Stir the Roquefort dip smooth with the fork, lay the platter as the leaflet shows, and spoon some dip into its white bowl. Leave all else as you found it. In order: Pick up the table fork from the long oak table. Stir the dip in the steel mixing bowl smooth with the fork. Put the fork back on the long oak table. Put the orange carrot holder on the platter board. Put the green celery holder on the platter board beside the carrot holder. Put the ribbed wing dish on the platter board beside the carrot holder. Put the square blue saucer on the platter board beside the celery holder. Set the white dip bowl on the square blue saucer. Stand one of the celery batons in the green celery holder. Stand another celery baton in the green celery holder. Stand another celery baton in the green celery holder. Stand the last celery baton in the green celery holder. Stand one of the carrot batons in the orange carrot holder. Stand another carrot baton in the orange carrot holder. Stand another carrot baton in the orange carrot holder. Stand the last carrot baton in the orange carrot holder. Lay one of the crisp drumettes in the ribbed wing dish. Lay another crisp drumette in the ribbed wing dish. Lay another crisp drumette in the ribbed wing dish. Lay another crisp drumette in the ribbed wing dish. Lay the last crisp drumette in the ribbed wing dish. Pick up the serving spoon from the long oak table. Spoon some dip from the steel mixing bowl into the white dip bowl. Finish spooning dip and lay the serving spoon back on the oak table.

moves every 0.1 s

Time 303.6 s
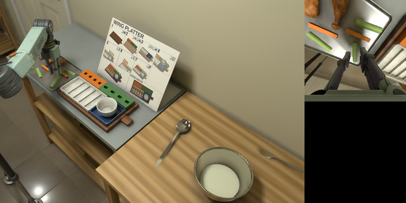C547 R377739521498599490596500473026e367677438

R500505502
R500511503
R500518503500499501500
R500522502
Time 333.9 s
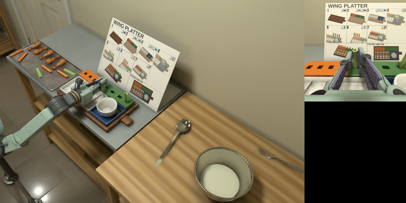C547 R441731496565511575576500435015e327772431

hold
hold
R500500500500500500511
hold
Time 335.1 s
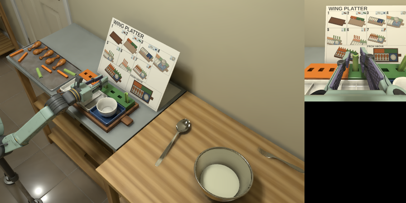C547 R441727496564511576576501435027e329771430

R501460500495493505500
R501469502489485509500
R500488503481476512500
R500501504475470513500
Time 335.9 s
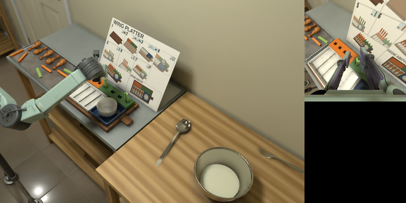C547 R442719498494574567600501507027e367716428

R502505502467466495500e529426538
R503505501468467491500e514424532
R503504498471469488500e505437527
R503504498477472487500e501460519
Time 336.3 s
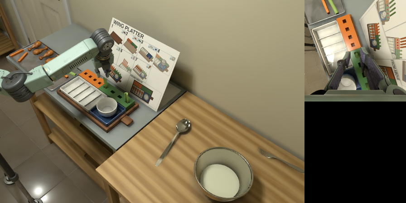C547 R443720498485596523585501553027e375688443

R503503499482477487500
R503502500487482489500
R502501501490486491500
R502501501494491494500
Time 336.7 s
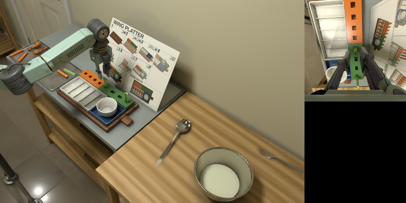C547 R444721498496600503569500572027e374681446

R501500500496494496500
R500500500498496497500
hold
hold
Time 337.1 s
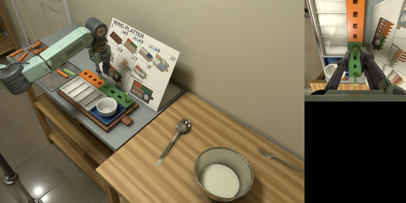C547 R444721498500600500566500575027e374680445

R501501500500500500500
hold
R500500500
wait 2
R500501500
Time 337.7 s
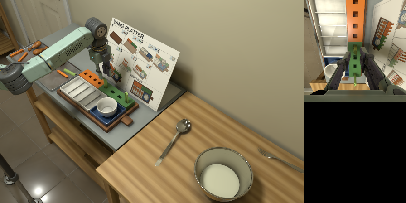C547 R444721498500600500566500575027e374680445

R500505500
R500510500
R500516500
R500519500500501500500
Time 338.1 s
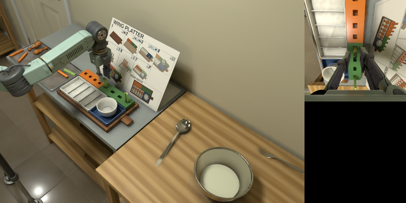C547 R444726498500600500566500575027e374682444

R500516500
R500511500
hold
hold
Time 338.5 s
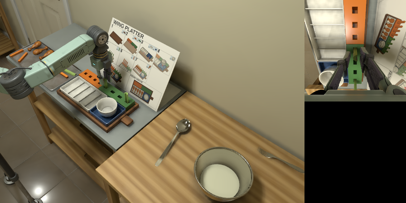C547 R444730498500600500566500575027e374684443

hold
hold
R500500500500500500481
hold
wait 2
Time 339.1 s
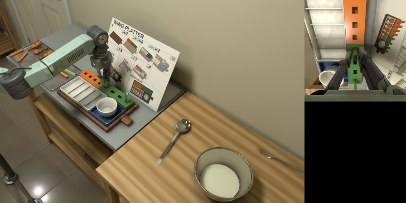C547 R444730498500600500566500575015e374684443

hold
hold
hold
R500500500500500500497
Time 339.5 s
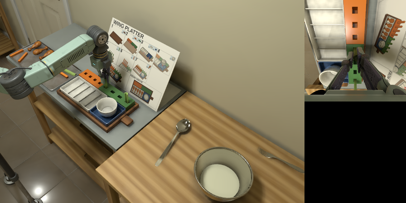C547 R444730498500600500566500575010e374684443

R500500500500500500497
hold
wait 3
R500489500
R500479500500502500500
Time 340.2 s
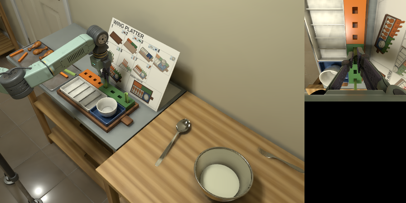C547 R444729498500600500566500575009e374684444

R501473499500509500500
R503474496500517500500
R506483494500528500500
R508494493500538500500
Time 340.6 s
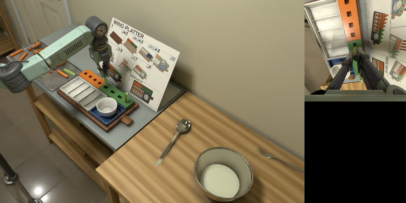C547 R445718497500600501583500556009e373678446

R510499493499545500500
R509499492499546500500
R509499492500547500500
R509499491500546499500
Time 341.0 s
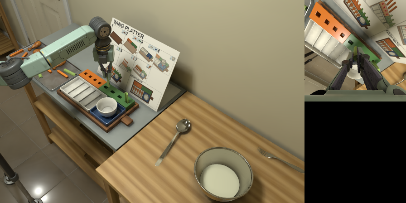C547 R449718494500600500600500491009e374676448

R510499491500546499500
R510499492500547500500
R509499492500546500500
R509498492500546500500
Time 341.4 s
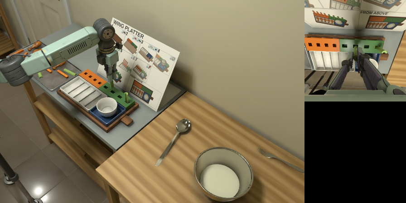C547 R454718490500600500572500430009e374674451

R509498491500547499500
R509499492500546499500
R510499492500547500500
R510499492500547500500
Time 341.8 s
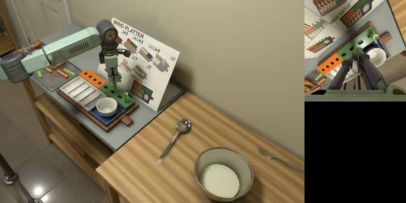C547 R458717487500600500510500401009e375673454

R508499492500543500500
R507499493500539500500
R506499494499532500500
R506500495499526500500
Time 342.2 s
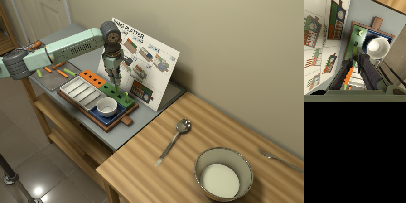C547 R461717483500600500454500411009e376673457

R504503497500520500500
R503507497500515500500
R502511498500509499500
R501513499
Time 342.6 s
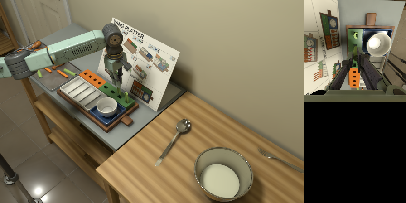C547 R462719482500600500435500424009e377674457

R500510500500501500500
R500505500
R500502500
hold
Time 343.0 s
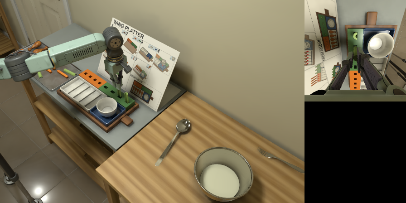C547 R462722482500600500434500425009e377675456

hold
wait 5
R500502500
R500503500
R500504500
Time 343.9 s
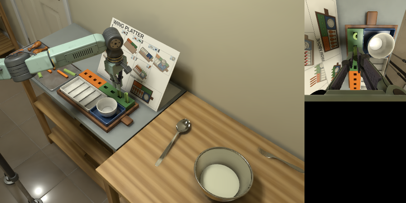C547 R462723482500600500434500425009e377675456

R500504500
R500504500
R500504500
R500505500
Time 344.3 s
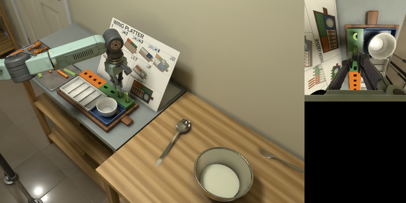C547 R462725482500600500434500425009e377676455

R500505500
R500505500
R500506500
R499506500
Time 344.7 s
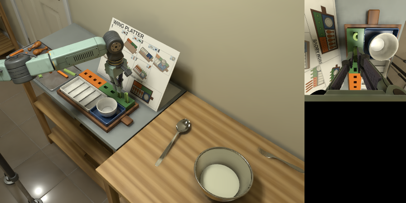C547 R462727482500600500434500425009e377677455

R500506500
R500506500
R500506500
hold
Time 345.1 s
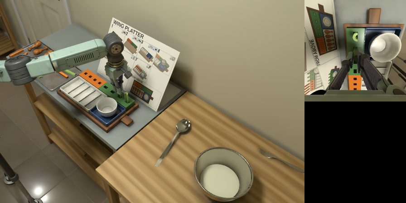C547 R462730482500600500434500425009e377678454

R500501500
hold
hold
R500500500500500501515
hold
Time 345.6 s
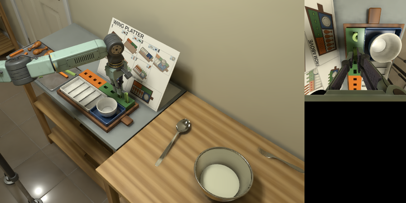C547 R462730482499600500434499425011e377678454

R500500500500500500500
hold
R500500500
hold
hold
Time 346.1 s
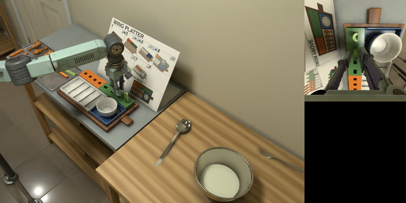C547 R462730482500600500434500425024e377678454

hold
R500499500
R500494500
R500488500
R500483500
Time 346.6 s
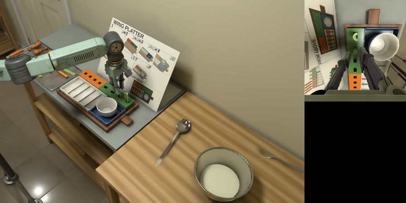C547 R462726482500600500434500425024e377677455

R500481500
R500485500
R500490500
hold
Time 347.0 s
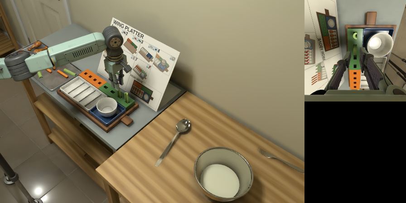C547 R462721482500600500434500425025e377675457

hold
hold
R499491502500498500497
R496484504500495500500
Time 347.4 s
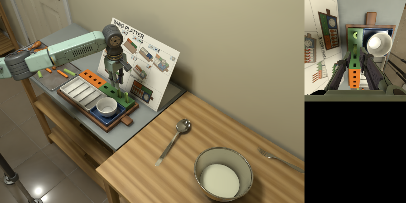C547 R462718483500600500436500423022e377674457

R488489509500486500500
R481501513500476501500
R474508519500467501500e491502479
R468510524501460502500
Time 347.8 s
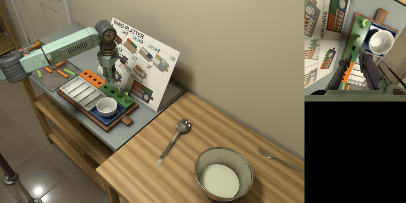C547 R453719489499600499470499405021e374672452

R464511527501455502500
R463510529501453502500
R463511529500452502500
R462512529500452502500
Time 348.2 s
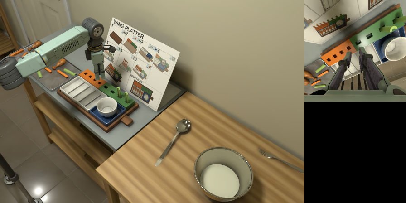C547 R437723501498600498538499407021e370674445

R463511528499453503500
R463511528499452503500
R463511529499453502500
R464512527499454502500
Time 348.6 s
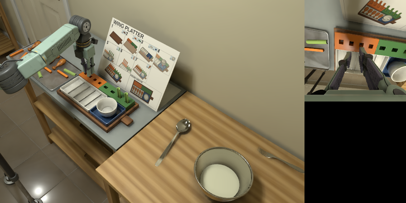C547 R421728513498600494589499454021e370676443

R464511528499454501500
R463511529499453501500
R463511528499453501500e506504507
R465511527499455501500e506502509
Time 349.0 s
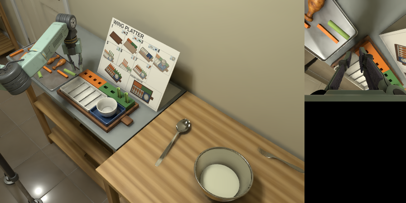C547 R405733525503600492597499522021e373679444

R467510526499458501500e508505510
R469510524499461500500e509508510
R474508520499466500500e509509509
R479506516499473500500
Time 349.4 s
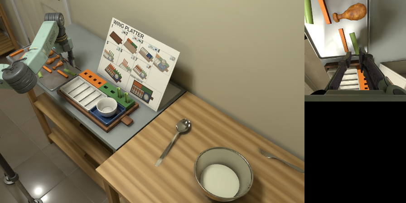C547 R392737534507599493571500570021e376682448

R484505513500480500500
R489504509500486500500
R492502506500490500500
R494501504500493500500
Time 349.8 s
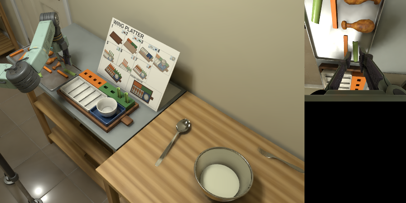C547 R388738538509599494556500583021e378683451

R497501502500496500500
R499501501
hold
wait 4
R500505500
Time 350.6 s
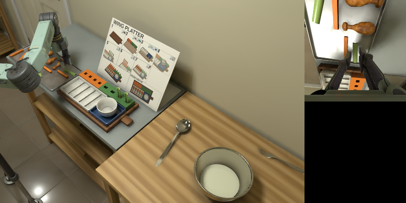C547 R387739538509599494554500584021e378684451

R500511500
R500518500
R500522500
R500518500
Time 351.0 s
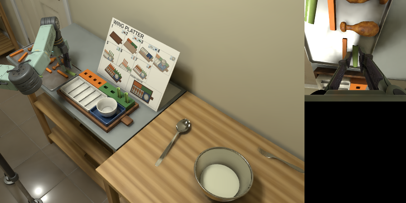C547 R387746538509599494554500584021e379687451

R500511500
hold
R500501500
hold
hold
